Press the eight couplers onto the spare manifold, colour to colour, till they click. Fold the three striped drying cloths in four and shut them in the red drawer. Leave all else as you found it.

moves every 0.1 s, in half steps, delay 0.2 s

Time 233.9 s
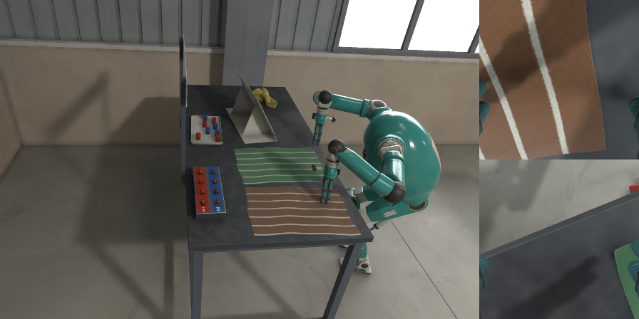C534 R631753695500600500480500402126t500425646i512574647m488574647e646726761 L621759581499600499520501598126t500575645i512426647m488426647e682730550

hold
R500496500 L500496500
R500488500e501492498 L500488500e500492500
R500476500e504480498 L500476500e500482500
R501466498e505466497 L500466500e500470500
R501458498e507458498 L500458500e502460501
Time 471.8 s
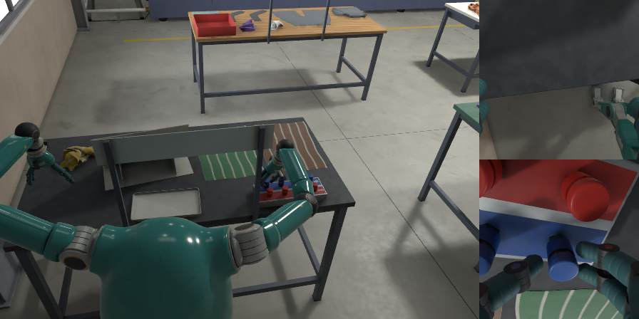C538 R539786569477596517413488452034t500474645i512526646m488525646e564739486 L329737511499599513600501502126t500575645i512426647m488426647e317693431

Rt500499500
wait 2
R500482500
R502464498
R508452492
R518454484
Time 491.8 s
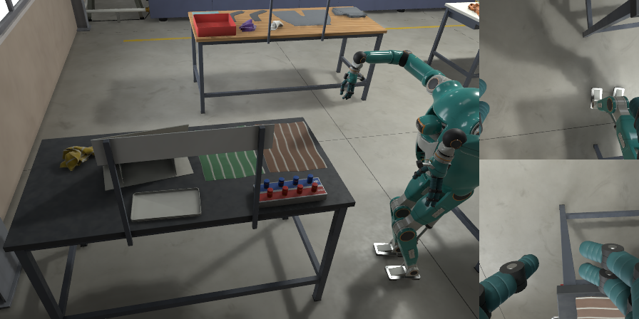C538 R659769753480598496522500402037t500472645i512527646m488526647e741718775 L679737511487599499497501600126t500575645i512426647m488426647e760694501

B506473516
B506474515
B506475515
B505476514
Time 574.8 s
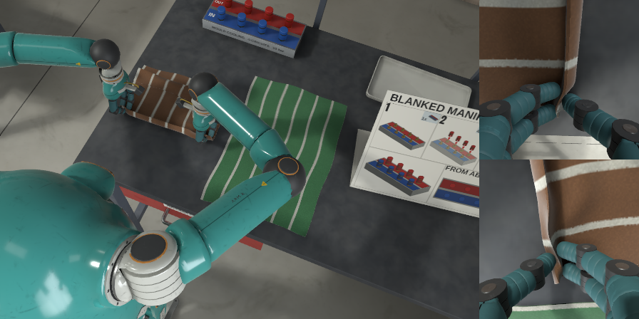C565 R488775399500600500538500593003t500488647i512505648m488510648e533709339 L427774422500600500463500407002t500512647i512494647m488492647e353708413

Rt500511496 Lm500507499
Lt500493498i500504498m500504498
Lt500488496i500506497m500506497
Li500507496m500506496
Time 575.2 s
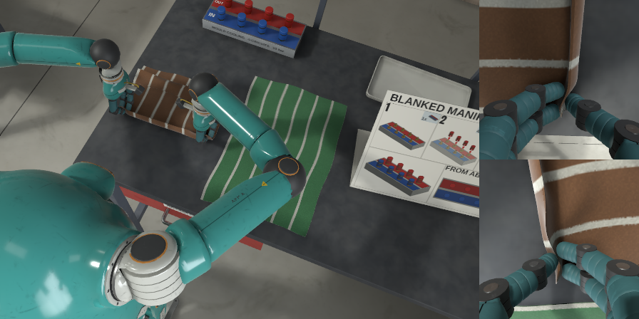C565 R488775399500600500538500593000t500491647i512506647m488509647e533709339 L427774422500600500463500407000t500513647i512497648m488495648e353708413

Rt500516492i500489495m500487495 Lt500482492i500512494m500512494
Rt500525485i500481490m500480490 Lt500473485i500519489m500519489
Rt500530481i500477487m500476487 Lt500468481i500524486m500524487
Rt500530481
Lt500468481
hold
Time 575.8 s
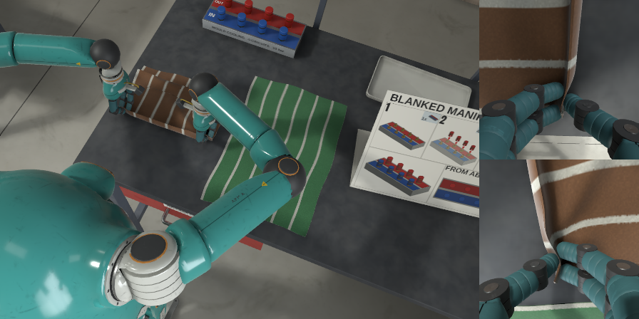C565 R488775399500600500538500593000t500492646i512506647m488506646e533709339 L427774422500600500463500407000t500512646i512496647m488497646e353708413

hold
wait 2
R501494502 L498494501
R501484502 L499484503
R501470502 L501472504
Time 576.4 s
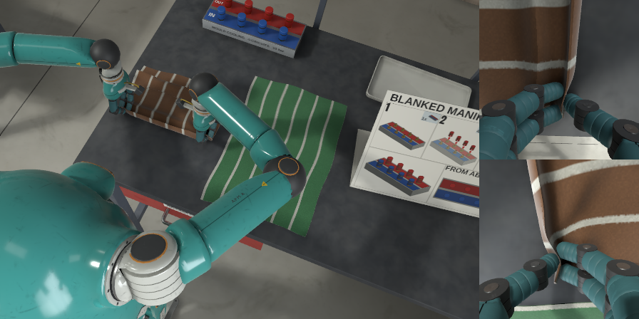C565 R488775399500600500538500593000t500492646i512506647m488506646e533709339 L427774422500600500463500407000t500512646i512496647m488497646e353707413

R499462503 L501466504
R498460501499500498500 L500462504
R500464500 L500462504
R501468502 L501468504
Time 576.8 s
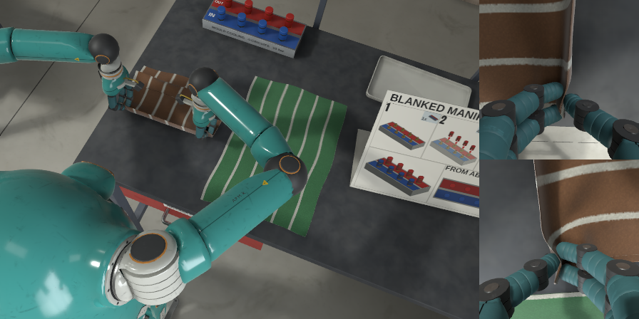C565 R488768399500600500538500593000t500493646i512506647m488506646e533706340 L427767423500600500463500407000t500512646i512496647m488497646e353704413

R501478502 L503480501
R500488500 L500490500
R500496500 L500496500
hold
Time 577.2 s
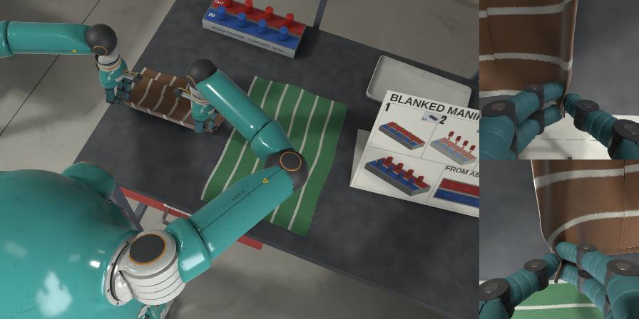C565 R488762400500600500538500593000t500493646i512506647m488506646e533703340 L428761423500600500463500407000t500512646i512496647m488497646e353701413

hold
R501488504 L502490506
R504474509 L506476509
R508460514e498472507 L508460514
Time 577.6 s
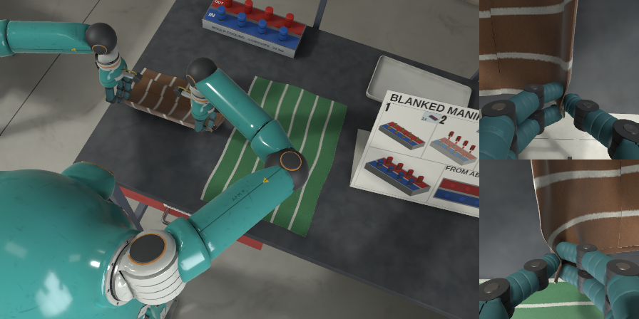C565 R488761400500600500538500593000t500493646i512506647m488506646e533703341 L428760424500600500463500407000t500512646i512496647m488497646e354701414

R509452518500498500500e497468508 L510452520
R508444520 L511446523
R508442520 L511444522
R508444520 L511446522
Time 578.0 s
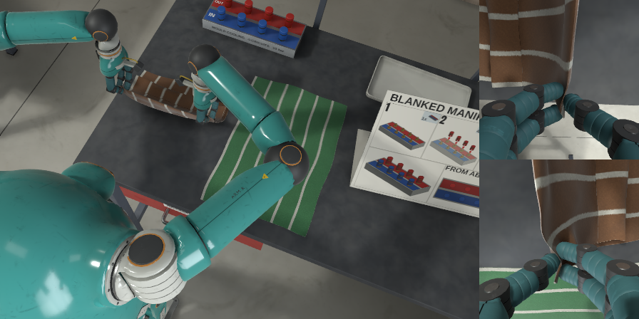C565 R490751404501600500537500593000t500493646i512506647m488506646e532697342 L430750428500600500463500407000t500512646i512496647m488497646e356696414

R509444522 L511446522
R508444520 L511446522500502500500
R508444520 L511446522
R507444519 L509444522
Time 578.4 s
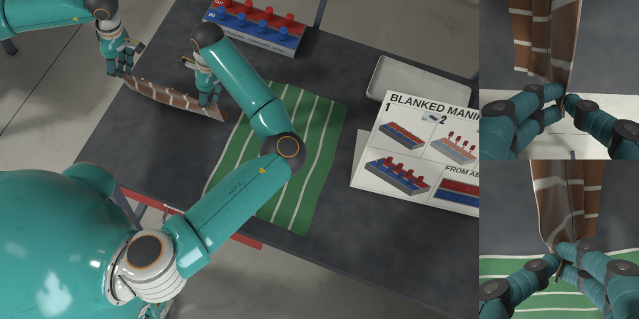C565 R492738408500600500537500593000t500493646i512506647m488506646e530691345 L432738432500600500463500407000t500512646i512496647m488497646e360690414

R507444519 L508444520
R507444519 L507444519
R507444519e483456507 L507444519
R507444519e483446505 L509444518e519456493
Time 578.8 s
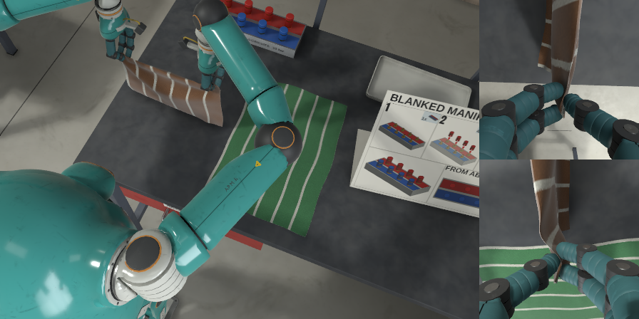C565 R494726413500600500537500593000t500493646i512506647m488506646e526685348 L434726437500600500462500407000t500512646i512496647m488497646e365683414

R507444519e481454507 L509444518e520452490
R506456515e483472507 L507454517e516466492
R504468509e486476503 L504468511e512480493
R502482506e493484498 L502484506
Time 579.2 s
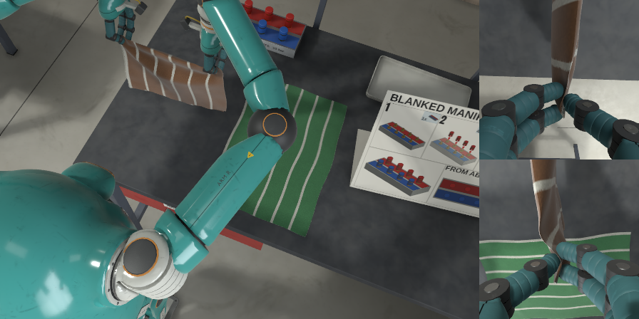C565 R495715416500600500537500593000t500493646i512506647m488506646e522675350 L436714440500600500463500407000t500512646i512496647m488497646e369675412

Re497494499
R500502500501500502500
R500500500
hold
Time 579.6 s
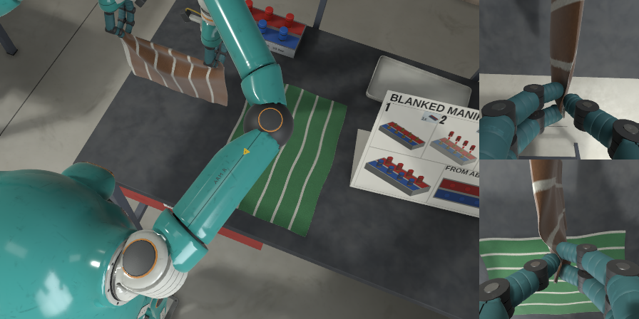C565 R495712417500600500537500593000t500493646i512506647m488506646e521673350 L436713441500600500462500407000t500512646i512496647m488497646e370674411

hold
hold
hold
hold
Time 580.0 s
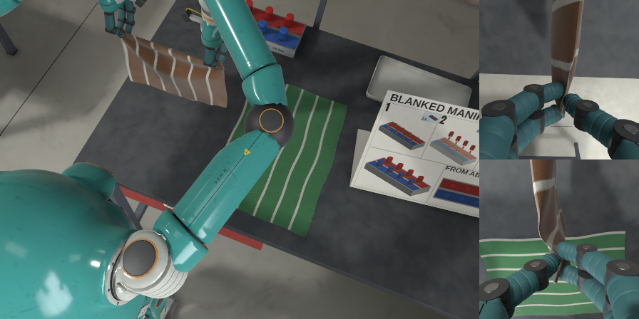C565 R495712417500600500537500593000t500493646i512506647m488506646e521673350 L436712441500600500463500407000t500512646i512496647m488497646e370674411

hold
hold
hold
hold
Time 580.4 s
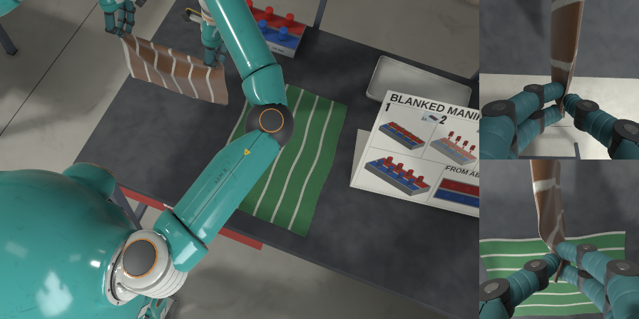C565 R495712417500600500537500593000t500493646i512506647m488506646e521673350 L436712441500600500463500407000t500512646i512496647m488497646e370674411

hold
hold
hold
hold
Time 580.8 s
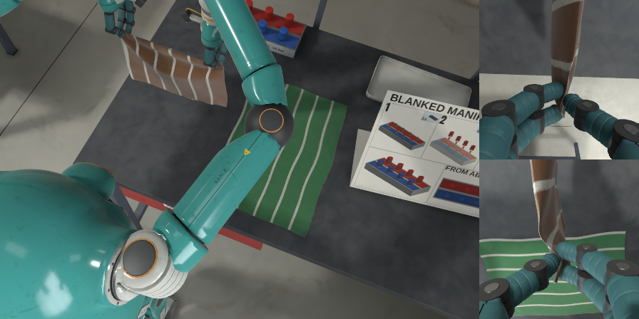C565 R495712417500600500537500593000t500493646i512506647m488506646e521673350 L436712441500600500463500407000t500512646i512496647m488497646e370674411

hold
hold
hold
R504506511 L504506509499500498500
R509514522 L508512520
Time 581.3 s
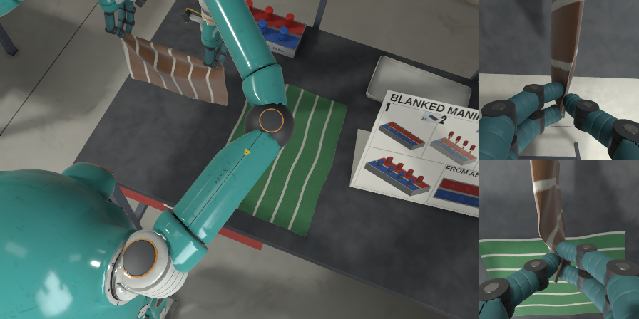C565 R495712417500600500537500593000t500493646i512506647m488506646e521673350 L436712441500600500463500407000t500512646i512496647m488497646e370674411

R513524527 L513518527
R512528525 L512522525
R505530507 L505526507
R494530485 L494528485
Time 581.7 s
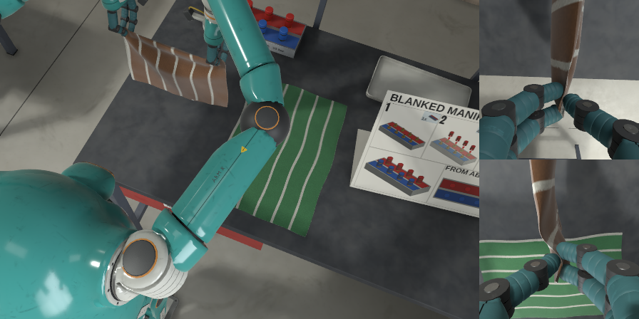C565 R498716422500600500537500593000t500493646i512506647m488506646e519676352 L438715445500600499462499407000t500512646i512496647m488497646e374675411

R487528467 L487530467
R485530456 L483530457
R483532453 L481532452
R482532454e528510474 L481532452
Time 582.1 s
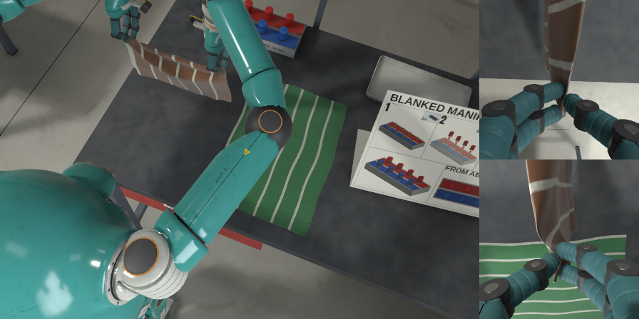C565 R496722418500600500537500593000t500493646i512506647m488506646e524679349 L436722441501600500462500407000t500512646i512496647m488497646e368679413

R482532455e525508475 L480532456
R482534455 L480534456
R485540456 L482540455
R486538458 L483538457
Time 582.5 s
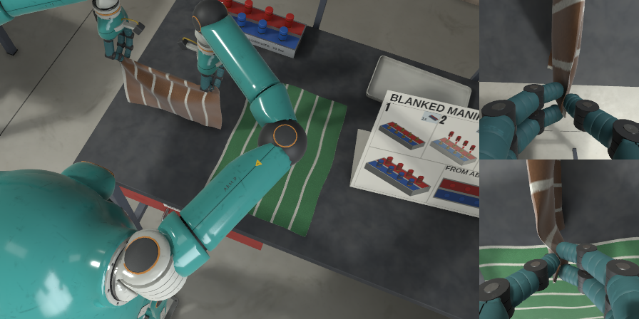C565 R492729408500600501537499593000t500493646i512506647m488506646e530682343 L432729431501600500462501407000t500512646i512496647m488497646e359682413

R484538459 L482536460
R484538459 L482538460
R483540457499500498500 L483540457
R484540459 L483538457
